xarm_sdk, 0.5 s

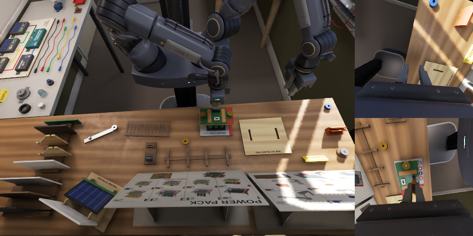R 354 153 997, -1 0 -100, -100 7 1, 8. L 303 451 981, 0 0 -100, 99 17 0, 27. Base. Camera 787 77 1659, -49 -10 -87, 0 99 -11
right.set_servo_cartesian([354.3, 153.0, 996.8, 179.6, 0.1, -93.7])
right.set_gripper_position(60)
left.set_servo_cartesian([302.9, 450.8, 981.2, 179.8, 0.2, 99.6])
left.set_gripper_position(207)
base.move(0.0, 0.0, 0.0)

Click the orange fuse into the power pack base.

right.set_servo_cartesian([352.3, 157.9, 993.2, 179.7, 0.2, -91.0])
right.set_gripper_position(1)
left.set_servo_cartesian([302.8, 450.6, 981.3, 179.8, 0.1, 99.6])
